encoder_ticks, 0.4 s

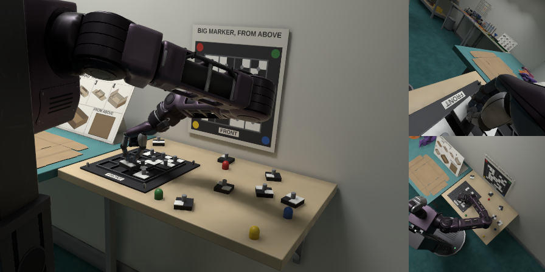R joints 61 55 -86 114 103 -45 -48, 367 -72 58, -7 15 -99, -2 99 15, 6, tips 13 30 104, 20 48 105, 6 49 105, -9 34 50, -18 34 45. Torso joints 643. Base. Camera -483 -465 404, 94 21 -28, 23 -97 6
2745,2677,1069,3344,3215,1538,1506,6,13,30,104,20,48,105,6,49,105,-9,34,50,-18,34,45,643,0,0,2048

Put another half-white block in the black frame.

2734,2670,1067,3323,3225,1538,1510,0,13,36,102,19,46,104,5,46,104,-9,35,50,-17,33,46,643,0,0,2048
